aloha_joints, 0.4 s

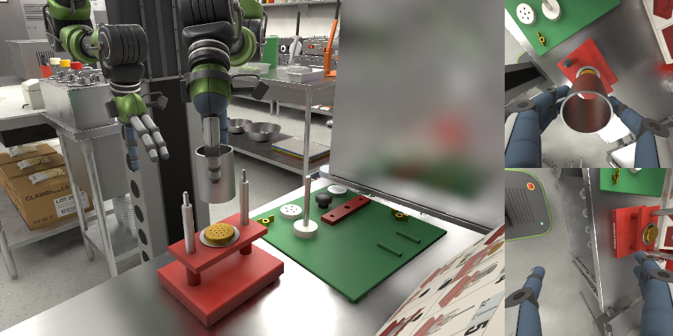R joints 1 -44 137 0 -108 1, 225 -226 1037, 43 -1 -90, 90 -3 43, 126, tips 0 -75 146, 12 74 147, -12 74 147. L joints -50 25 82 -8 -68 -169, 479 -226 1100, 0 1 -100, 78 -63 -1, 51, tips 0 33 145, 12 -35 147, -12 -35 147. Torso joints 845. Camera 897 -526 1307, -68 62 -39, 67 74 -1
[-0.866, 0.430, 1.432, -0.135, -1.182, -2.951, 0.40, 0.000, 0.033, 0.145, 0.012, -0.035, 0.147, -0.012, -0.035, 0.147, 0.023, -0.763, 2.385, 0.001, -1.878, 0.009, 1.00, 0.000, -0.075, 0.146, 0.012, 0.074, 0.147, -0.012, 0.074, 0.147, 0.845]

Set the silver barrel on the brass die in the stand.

[-0.866, 0.411, 1.333, -0.131, -1.059, -2.955, 0.29, 0.000, 0.006, 0.136, 0.012, -0.012, 0.141, -0.012, -0.012, 0.141, 0.025, -0.764, 2.385, 0.001, -1.877, 0.007, 1.00, 0.000, -0.075, 0.146, 0.012, 0.074, 0.147, -0.012, 0.074, 0.147, 0.845]
